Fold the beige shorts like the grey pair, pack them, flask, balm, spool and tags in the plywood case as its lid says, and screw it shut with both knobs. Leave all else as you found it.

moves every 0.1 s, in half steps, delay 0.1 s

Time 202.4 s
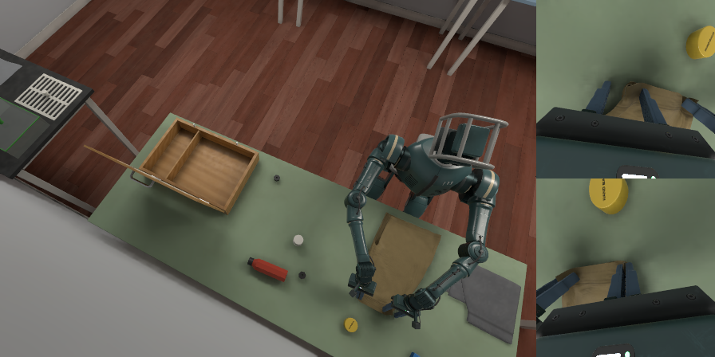C566 R601859260507588453414529541004e595808361 L633859243465590472412479543051e713810303

hold
hold
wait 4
L500502500
L499504498500500500493
L497506499
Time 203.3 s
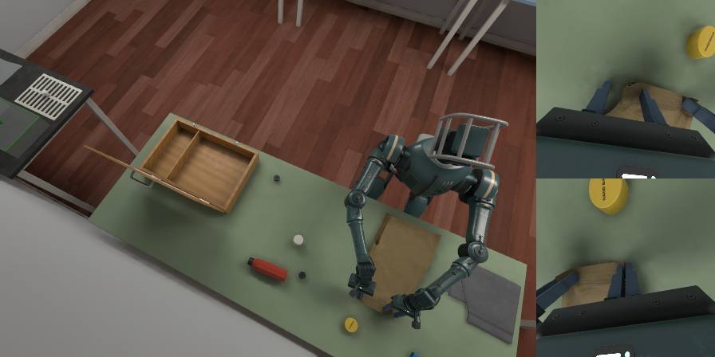C566 R601860260507588453414529541004e595808361 L633859243466590472412479543048e712810303

L496504501500500500489
hold
L496502501500500500493
L494502502
L494502502500500500490
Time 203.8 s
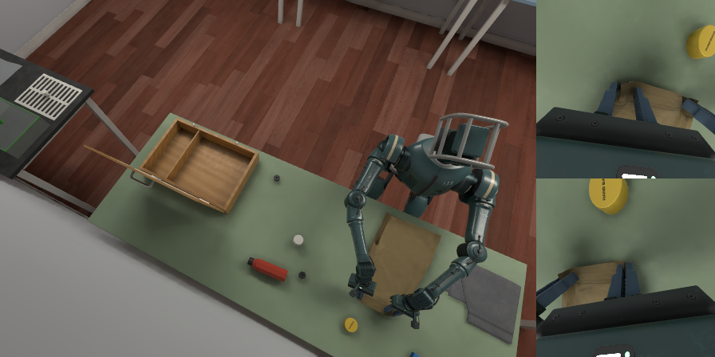C566 R601860260507588453414529541004e595808361 L632859244466590472412480543030e711810304

L496504499500500500490
L496504499500500500490
L496504499
L497506499502500499496
L496506501
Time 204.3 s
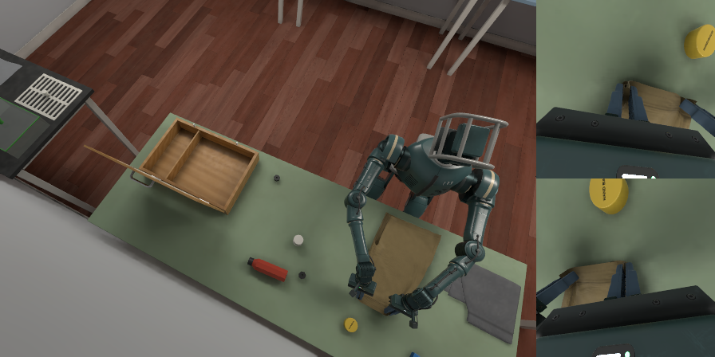C566 R601860260507588453414529541004e595808361 L631859244465590473412479543008e709810305

L496506501499500498500
L496506501
L496506501
L496506501
hold
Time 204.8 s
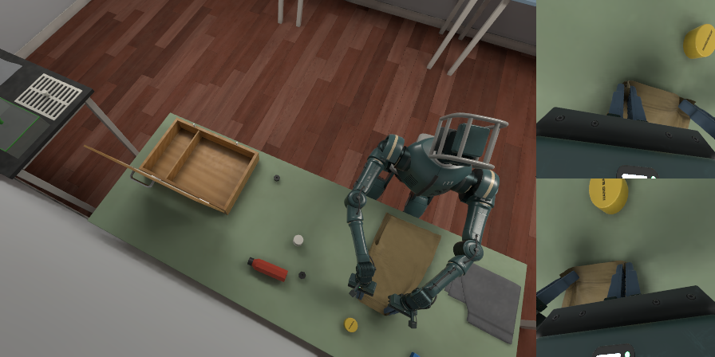C566 R601860260507588453414529541004e595808361 L630859244466590472412480543008e708810305

hold
L498508501
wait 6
R500496500 L501502502500500500500
R501490502498500501500 L501494504501500502500
R501480504 L501486504499500503500
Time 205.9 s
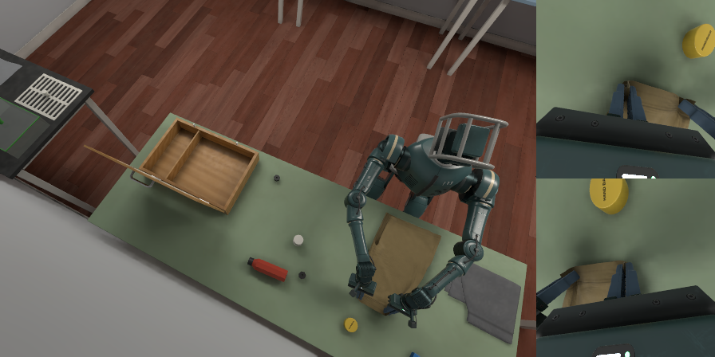C566 R601859260507588452414529541004e594808361 L630859244465590472412479543008e709810305

R502474506497502503500 L501476504497498503500
R502470506495502504500 L504470505495498504500
R500470506 L504466505497500505500
R500468508496502501500 L504466505497500505500
R502470508494502502500 L504468505497498505500
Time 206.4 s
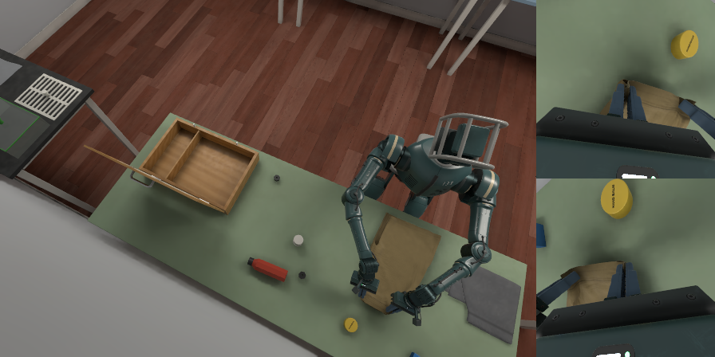C566 R601851261504586449413529541004e590803364 L631851246462587469413477543008e715807302

R502472506 L504470505497498505500
R500474506497500503500 L504472505497500503500
R502478506 L501480504497500503500
R501484504498502501500 L501486502
R500492500
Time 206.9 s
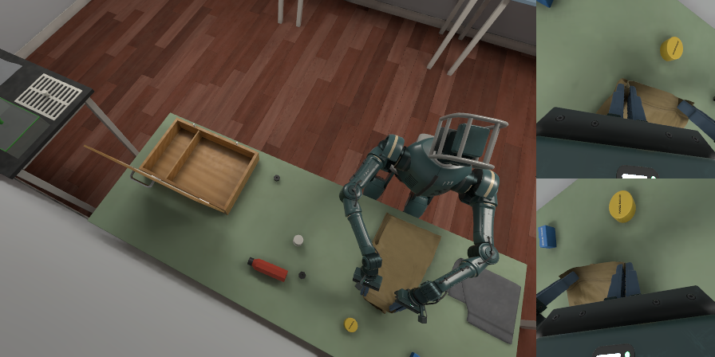C566 R602844263502584446413528541004e588800367 L632845247459585467413475543008e720805301

L501498502
hold
hold
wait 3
R500508500 L499506498
R497516499 L497514499
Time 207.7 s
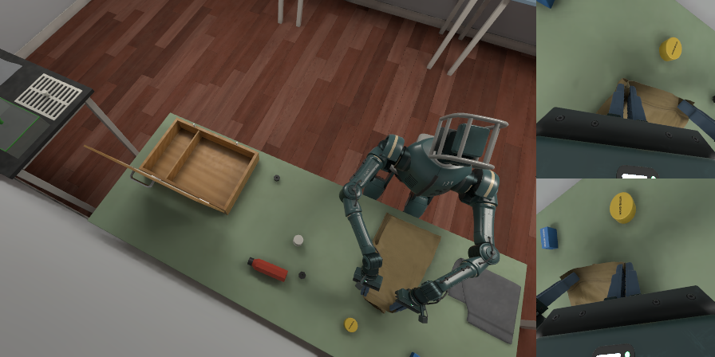C566 R602844263502584446413528541004e588800367 L632845247459585467413475543008e720805301

R497526497 L497524497
R496532495 L496530495
R498538494498500501500 L494536495498498501500
R498540494 L494536495
R498540494 L494536495
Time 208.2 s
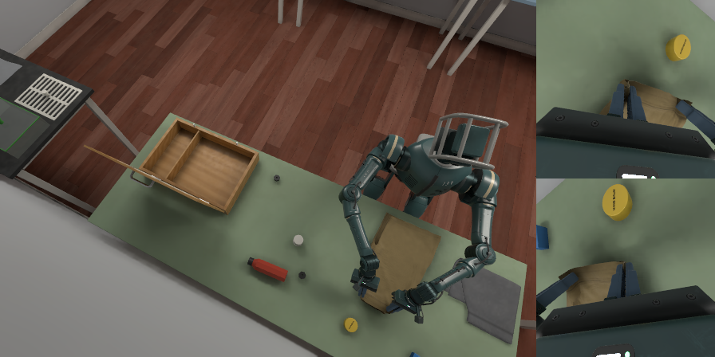C566 R601854262502584446413528541004e588805366 L630853246459585466413475542008e718810301

R498536494 L496532495
R498528494 L497526497e497506503
R499520496 L497518499
L497508499
R500504500
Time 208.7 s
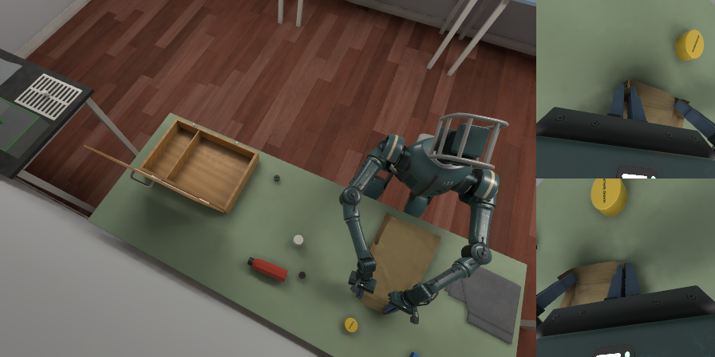C566 R600860260502584445413528541004e589808365 L629859245459585466413475542008e716812302

hold
R500502500
L500502500500500500522
L501498502499502498500
L503496501499506496526
L503490501494512495500
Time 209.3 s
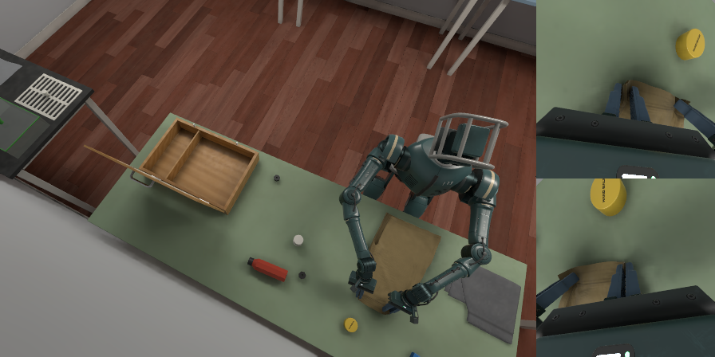C566 R600860261502584446413528541004e589808365 L630859245460585466413476543025e717811302

L503488501492514494517
L504488501489518493500
L504488501489520493510
L506488498489518493500
L506488498489518491509
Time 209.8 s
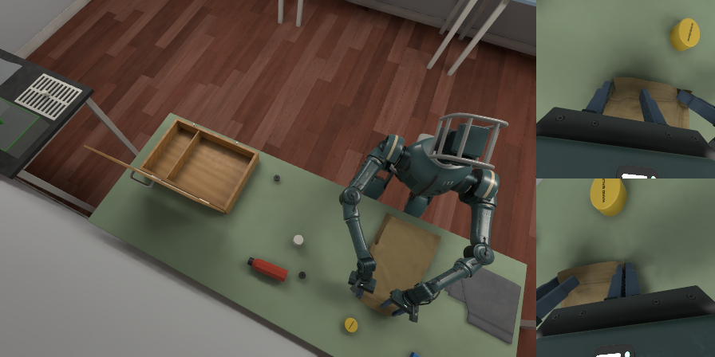C566 R600860261502584446413528541004e589808365 L631856246460585465420486558056e719810301

L506488500489520491500
L506488500489518493519
L509486501492512496500
L511486501497506497520
L510488499
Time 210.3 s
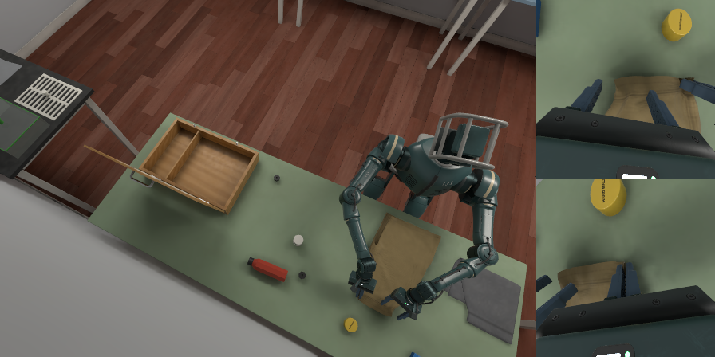C566 R600860261502584446413528541004e589808365 L633852246460584464429496570087e722808300

L506490500
L504494501
hold
hold
hold
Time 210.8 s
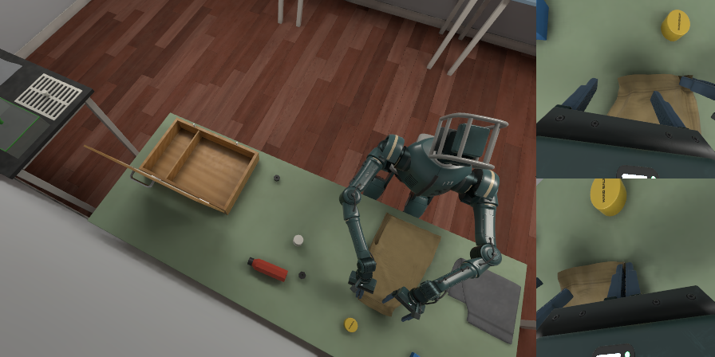C566 R600860261502584446413528541004e589808365 L634851246460584464429497570094e723807300

R500500500498498494500 L497510497500500500496
R500500500496498487500 L494520495500500500493
R500500500497500482500 L492524496
R502500499497500482500 L492522496500500500496
R502498499494500481500 L493522498
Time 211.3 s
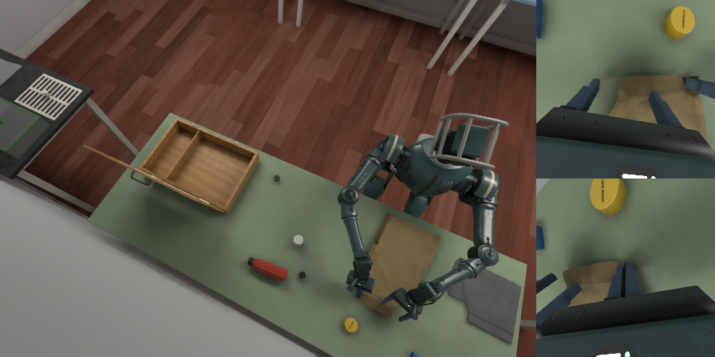C566 R601860261511582443417539539004e588811367 L633855245460584464429497570083e721809300

R500498500495498483500 L495520497
R500498500497498490500 L497514497
hold
L500500500
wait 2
L500502500
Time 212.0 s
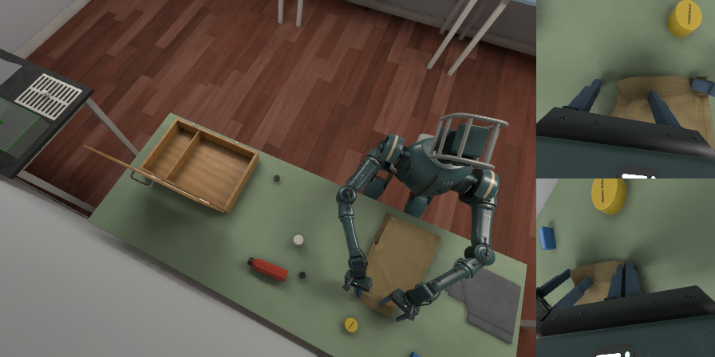C566 R600860261518579442420546538004e586813368 L632858244460584464429497570083e719811301

L500506500
L500508500
L500508500498500501500
L500508500
L500508500
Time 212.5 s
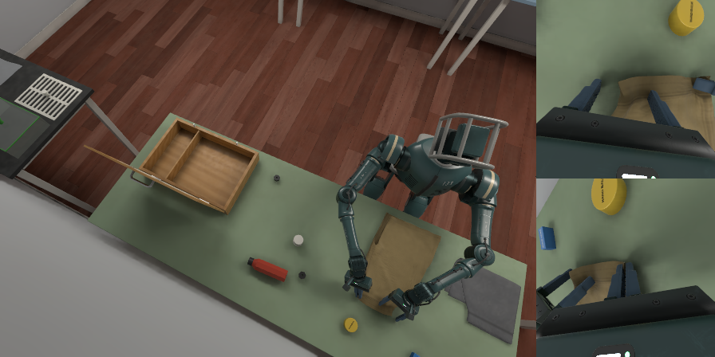C566 R601860261518579442420546538004e586813368 L632860244460584463429497570083e720812301

L500500500
hold
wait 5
L500502500
L497504499500500500490
L496504501
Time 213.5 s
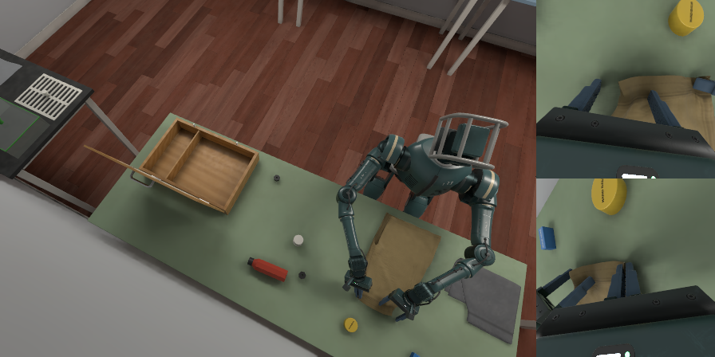C566 R601860261518579442420546538004e586813368 L632859244460584463429497570083e720812301

L494504506500500500481
L494504506
L494504506499500498488
L492504507
L494504506499500498488
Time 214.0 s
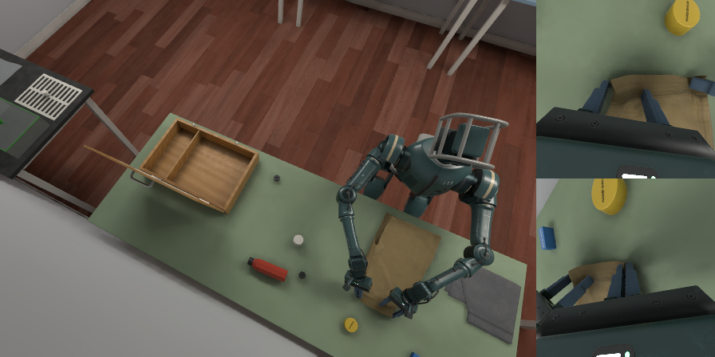C566 R601860261518579441420546538004e586813368 L630859246460584463429497570052e719812301

L492504507
L494506506500498500490
L492506507500498500490
L494506506499500498490
L492506507501500497490
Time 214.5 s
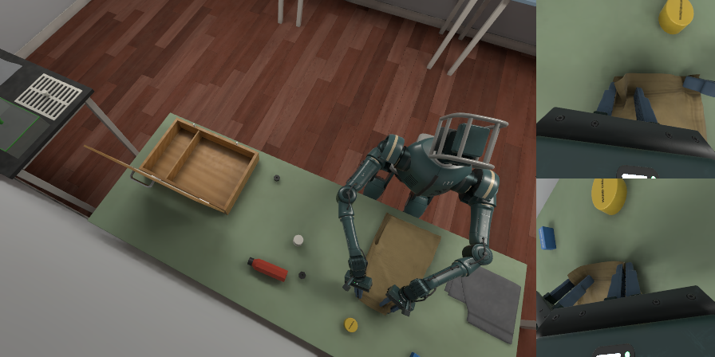C566 R601860261518579441420546538004e586813368 L628859248459584463429496570027e717812302

L492508507501500497490
L492508507500500500490
L494508506500500500493
L492508509499500498494
L494508506
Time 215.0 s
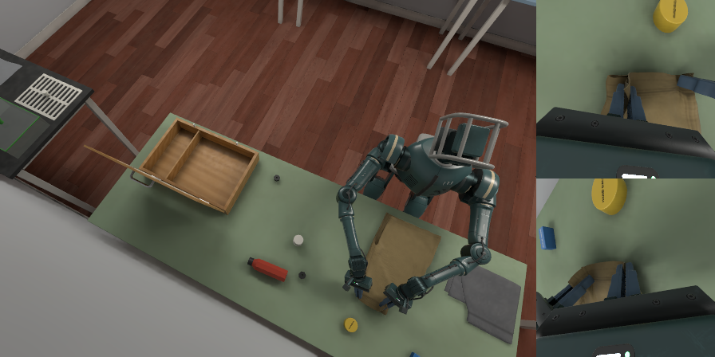C566 R601860261518579441420546538004e586813368 L625859250460584463429497570005e716812302

L494508506
L497508503502500499500
hold
L498508501502500499490
hold
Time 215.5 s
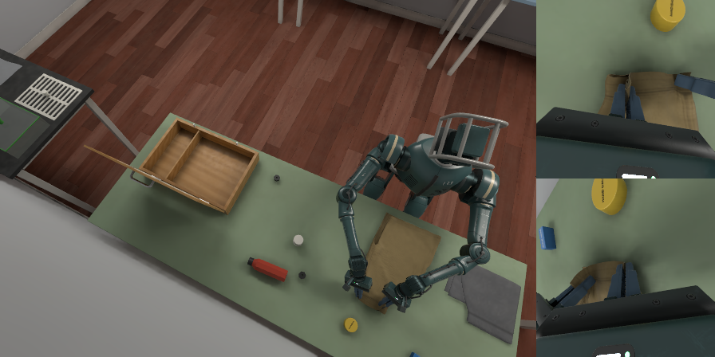C566 R601860261518579442420546538004e586813368 L625859251460584463429497570004e715812302

hold
hold
R501490502 L501498502
R501478504498500501500 L501486502498500501500
R502462506496500501500 L501468504
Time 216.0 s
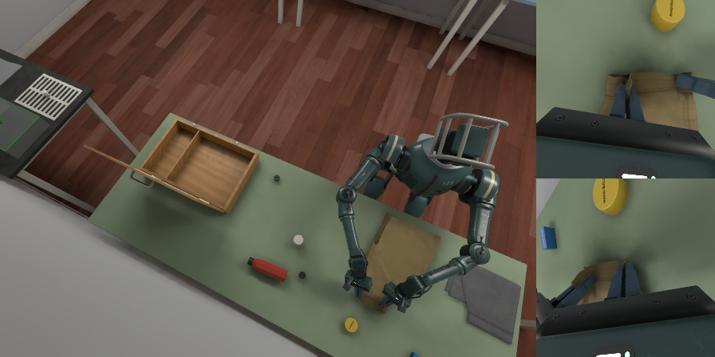C566 R601858261518579441420546538004e585812369 L625858251460584463429497570004e716811302

R503450510496500501500 L504452505496500501500
R504442513494500502500 L505444509494500502500
R505440515492500502500 L507440510494500502500
R510440518492500502500 L509438516492500502500
R511440522492500502500 L510438520492500502500
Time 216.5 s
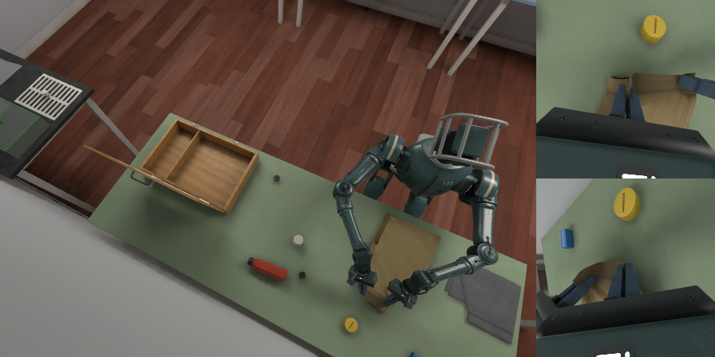C566 R602842265516576437419547535004e580805374 L626843254458581459429499570004e721804300

R512440524492500502500 L509440522492500502500
R512444524492500502500 L510442524491500505500e526468496
R515446527491500505500 L515444527489500505500
R515446533489500505500 L516446531490500503500
R515448535491500505500 L515448535490500503500
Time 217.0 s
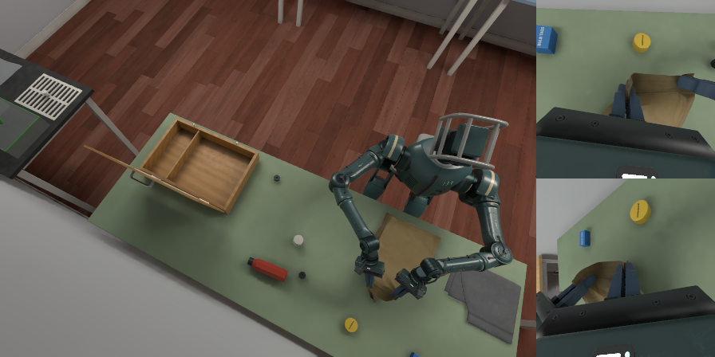C566 R606826272513570430417546531004e575798381 L630827261455575452429502570004e728797299

R518452536490500503500 L516450537489500505500
R520454538489500504500 L520454536489500505500
R519456540489498505500 L520456538490500503500
R519460540491498505500 L519460540490500503500
R518468536492500502500e490480528 L518466536491500505500
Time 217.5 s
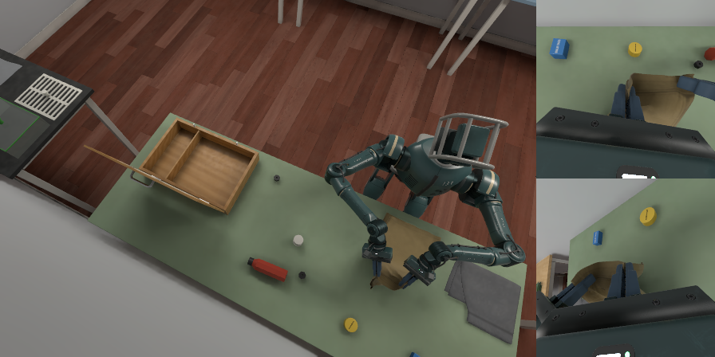C566 R611814283510564424415545527004e571793390 L635815272452568445429506570004e735791299

R515474529492500502500e494482521 L513474529493500504500
R511484522 L510482520
R505492511498500501500 L504492511498500501500
hold
hold
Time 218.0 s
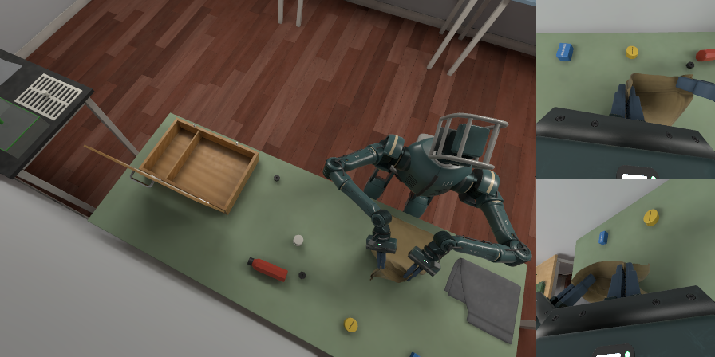C566 R613810287509561421414545526004e569791394 L637811277450565443429507570004e738789300

L500500500499500498500
L500500500
hold
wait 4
B498500500
B490500500
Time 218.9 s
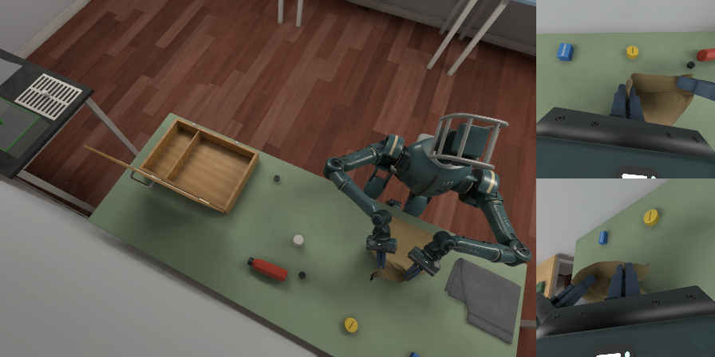C566 R613810288509561421414545526004e570791394 L637811277450565443429507570004e738789300

B478500500
B465500500
B454500500
B445500500
B440500501
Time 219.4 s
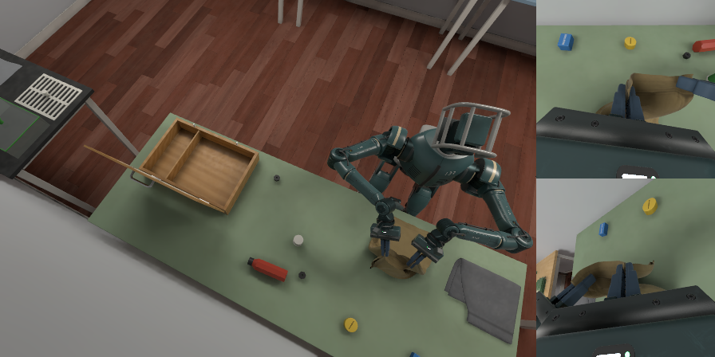C566 R624810309509561421414545525004e579791412 L647811298450565443429507570004e747789318

B438500501
B438500500
B442500500
B449500500
B457500500
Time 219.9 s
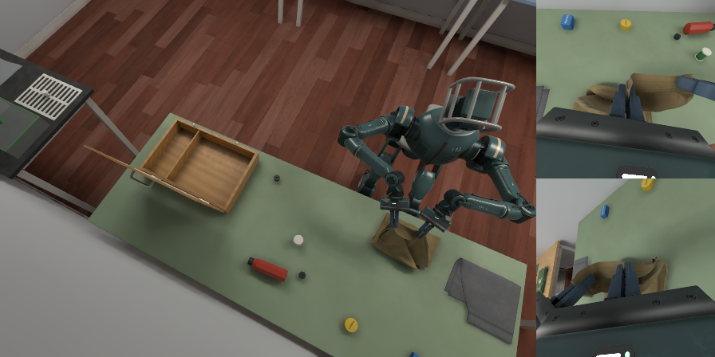C566 R637810335509561421414545525004e593791441 L661811325450565442429507570004e761789348

B468500500
B481500500
B493500500
hold
hold
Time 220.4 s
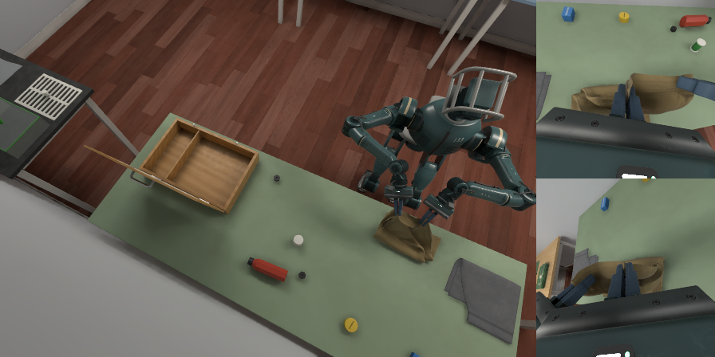C566 R641810344509561421414545525004e597791450 L665811333450565442429507570004e765789356

hold
hold
hold
hold
hold
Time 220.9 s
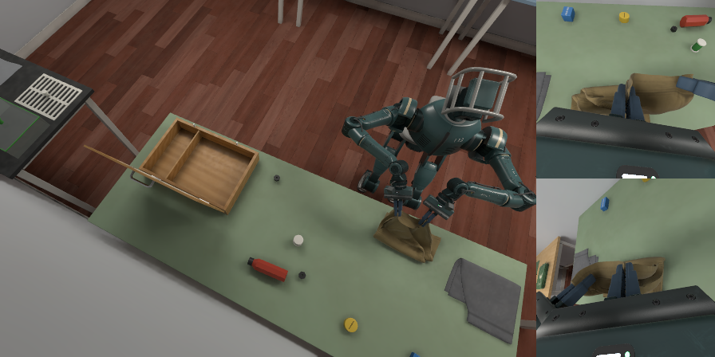C566 R641810344509561421414545525004e597791450 L665811333450565442429507570004e765789356

hold
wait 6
B502500500
B512500500
B527500500
B540500500
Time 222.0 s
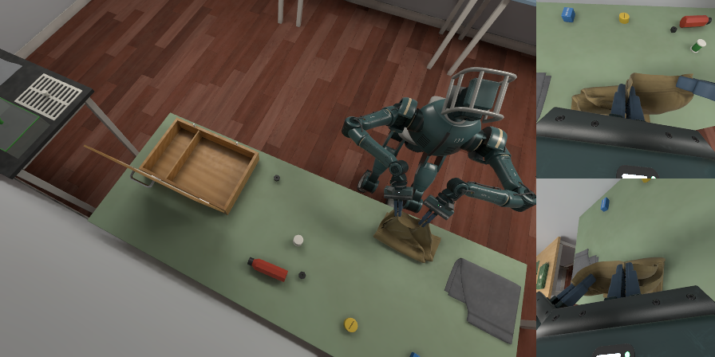C566 R639809341509561421414545525004e594791445 L663810331450565442429507570004e763789351

B547500501
B545500501
B535500500
B519500500
hold
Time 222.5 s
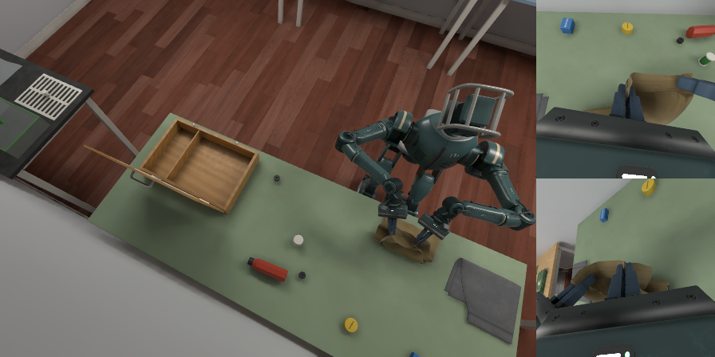C566 R630810320509561422414545525004e586791426 L654811310451565443429507570004e754789333

hold
hold
hold
hold
hold
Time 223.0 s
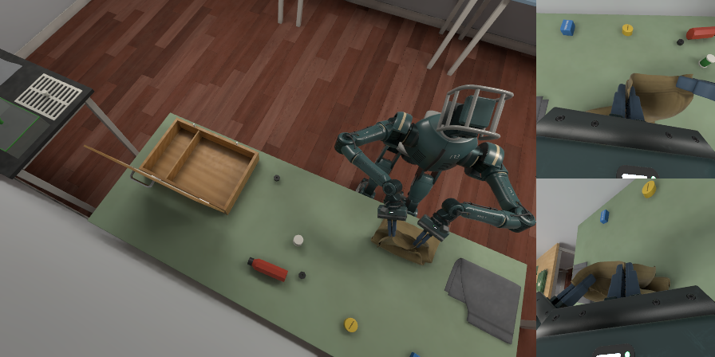C566 R630810321509561421414545525004e586791427 L654811310450565442429507570004e754789333

R495500491 L495500491
R490500480 L490500480
R484502469502500499500 L484502469502500499500
R479502460 L481502460
R477504455502500499500 L477502455502500499500
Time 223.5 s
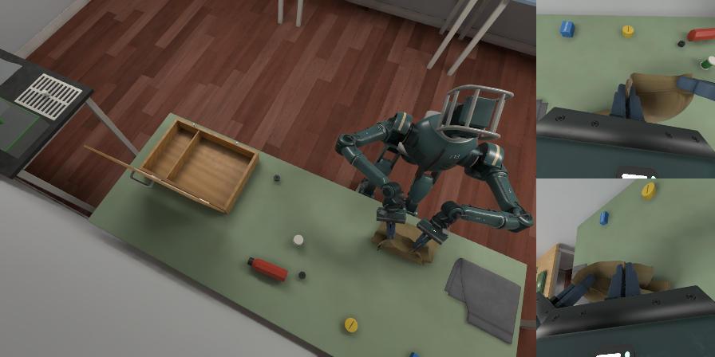C566 R627810316509562422414545526004e588791423 L651811305451566443429507570004e751790333

R475506453502500499500 L477504453
R475506453501500497500 L477504453502500499500
R477506453501500497500 L477504453
R477510455502500499500 L477508455502500499500
R478516457502500499500 L477516455
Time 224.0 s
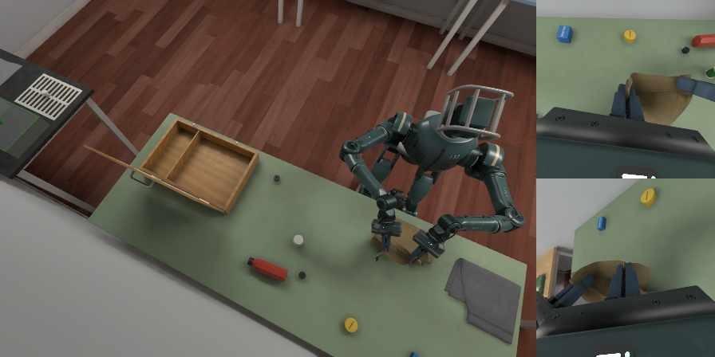C566 R620812303510564424415546527004e593793414 L645812292451567444429506570004e743792334

R478524457502500499500 L478524457501500497500
R478530457502500499500 L481530458501500497500
R481532460 L482534462502500499500
R485530465502500499500 L485534465502500499500
R488524474 L488526474
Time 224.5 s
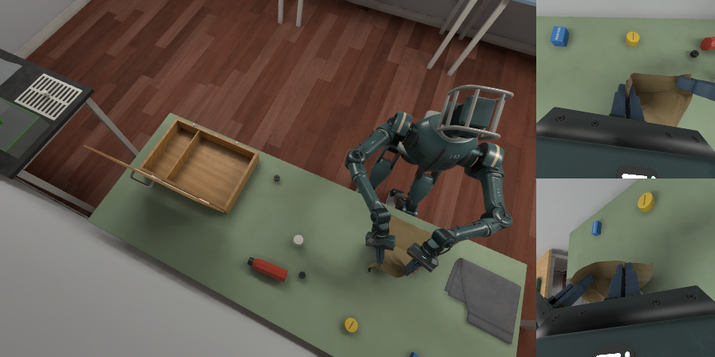C566 R615820291511565425415545528004e599798405 L639820281452569446429505570004e734797336

R493518483 L493520483
R495508491
L499502498
hold
R501500502
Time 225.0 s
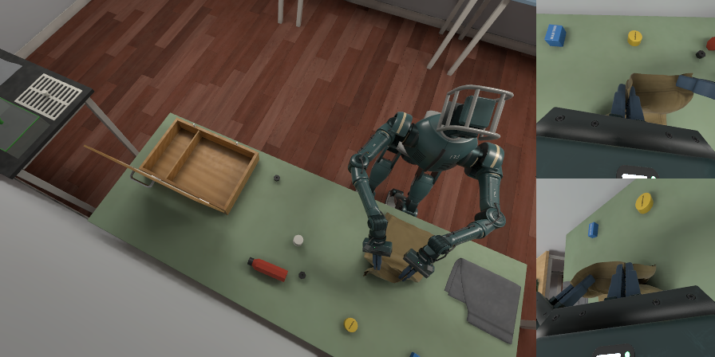C566 R613823288511566425415545528004e601799403 L638823277452569446429505570004e732798336

L500500500
hold
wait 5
R504498507 L504498507
R509498516 L507496517
R513496527497500499500 L514494525
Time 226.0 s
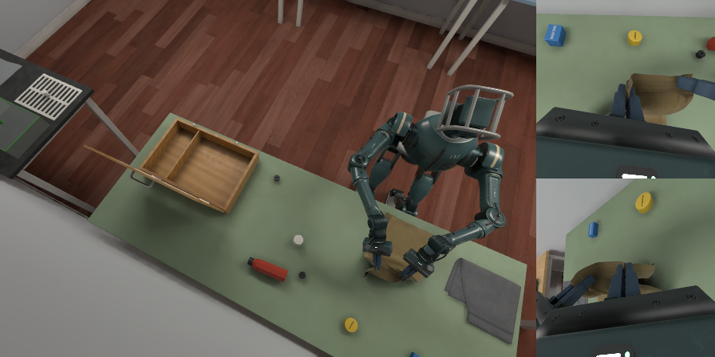C566 R614823290510566425415545528004e599799405 L638823279452569446429505570004e734798336

R517494534 L516494533498500501500e535492491
R519494540498500501500 L520494538e535486491
R521496542e475484535 L521494542498500501500
R522498543498500501500e477486532 L522496543498500501500
R522496543498500501500 L519496542498500501500
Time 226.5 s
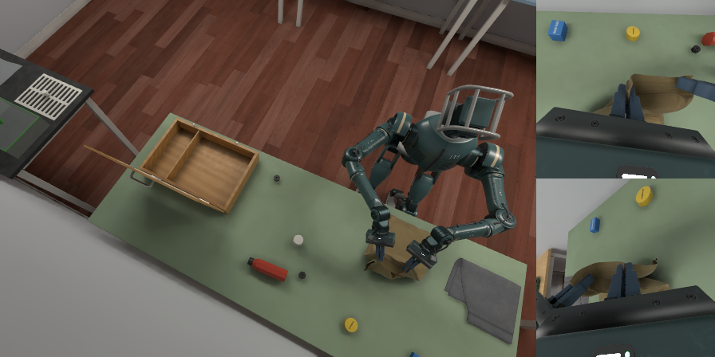C566 R619822299510564424415545527004e592796414 L643822288451568445429505570004e744795333

R520498544498500501500 L519496542498500501500
R520498544498500501500 L521498542
R520500544498500501500 L522498543496500501500
R521500542496500501500 L520498544
R521502542 L519500542496500501500
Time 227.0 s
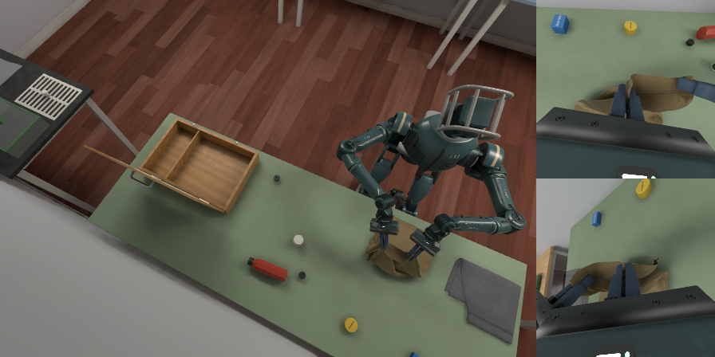C566 R625821311509562422415545527004e587796422 L649821300450566443429506570004e751795332

R520502544496498501500 L519502542
R520502544 L521502542496500501500
R522504543497500503500 L521502542
R521504542497500503500e491496524 L521504542496498501500
R521504542496500501500 L519504542496500501500
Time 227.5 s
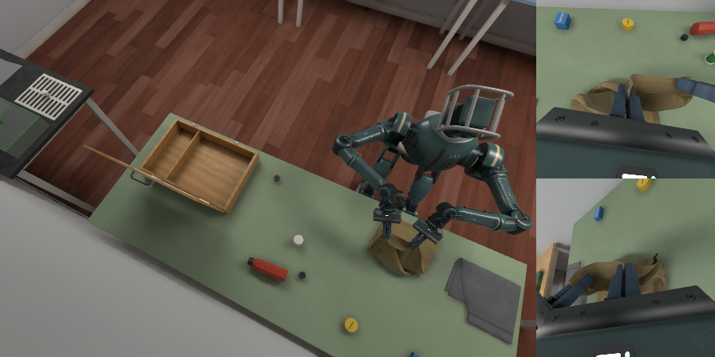C566 R630822323508559420414544525004e583796430 L655822312449563441429507570004e757795332

R519506542496500501500 L519508542496500501500
R519510542496500501500 L519508542494500502500
R518510538496500501500 L518512538
R519510534496498501500 L517512534496500501500
R515510527496498501500 L513510527496500501500
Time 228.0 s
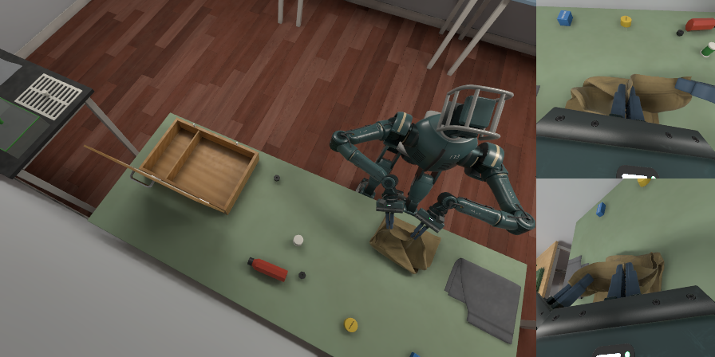C566 R636824334507556418413544523004e581799435 L660824323448560439429509570004e759795332

R510508518 L510506518
R503504510 L505502509
hold
R500500500
hold
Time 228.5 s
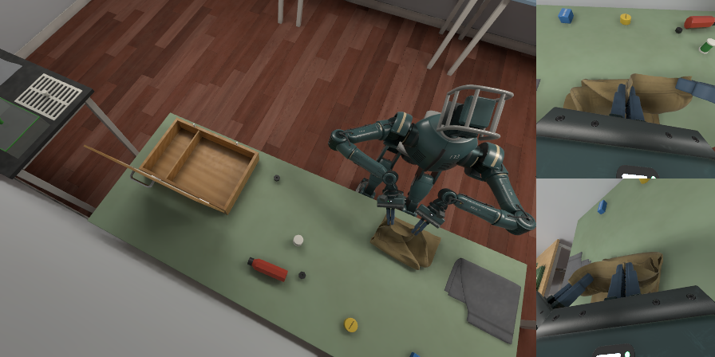C566 R637825337507555417413544522004e581800437 L662825327448559438429509569004e760796332

L500500500
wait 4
B499500500
B492500500
L500500500498498501500 B479500500
R501498504499500503500 B464500501
R501496504 B453500501
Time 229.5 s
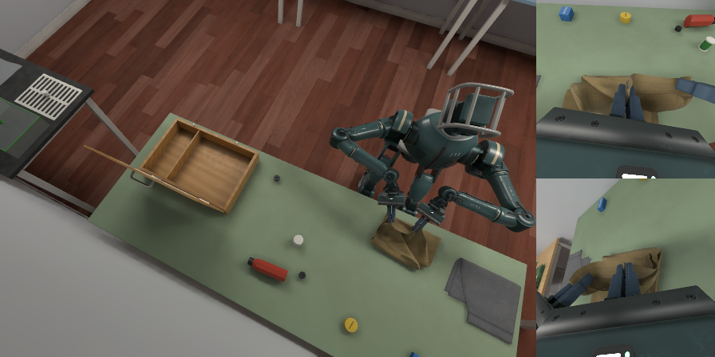C566 R641826345507555417413544522004e584800444 L665826334448558438428509569004e763796340

B452500500
B459500500
B473500500
B489500500
hold
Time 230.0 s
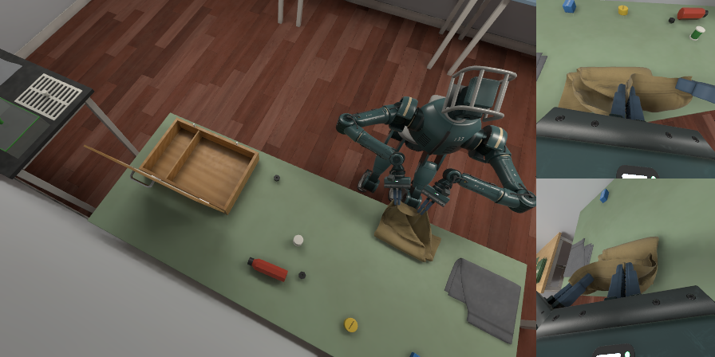C566 R649825362506555417412543522004e592799461 L674825352448558437428510569004e771796356

hold
hold
hold
hold
R501506502 L501506502
R502512506498500501500 L501512504498500501500
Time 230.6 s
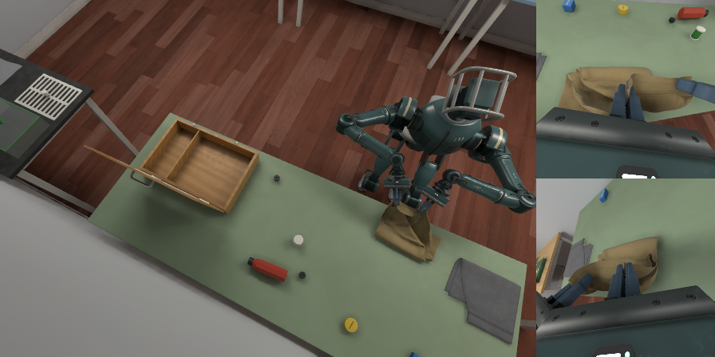C566 R649825361507555417413543522004e592800460 L673825351448558437428509569004e771796356

R502518508496500501500 L502518508496500501500
R505524509494500502500 L505524509494500502500
R505528511494500502500 L505528511494500502500
R505530511495500504500 L504530511494500502500
R504530511495500504500 L504530511492500502500
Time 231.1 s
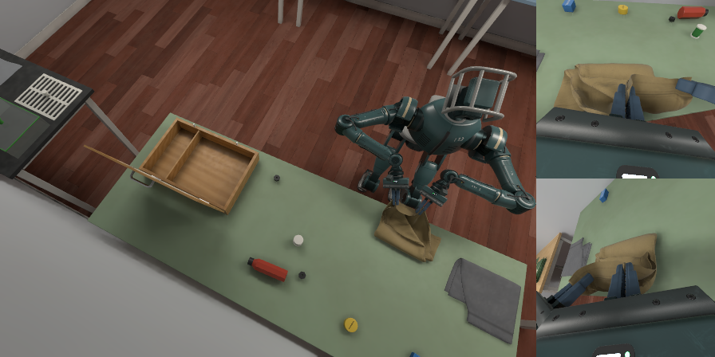C566 R650832364505552415412543520004e591805462 L674832353447555435428511569004e771800355

R504530511494500502500 L505532511494500502500
R504532511494500502500 L505532511494500502500
R506532513496498501500 L505532511494500502500
R505530511497500503500e497512505 L505530511495500504500
R505526509497500503500 L505526509
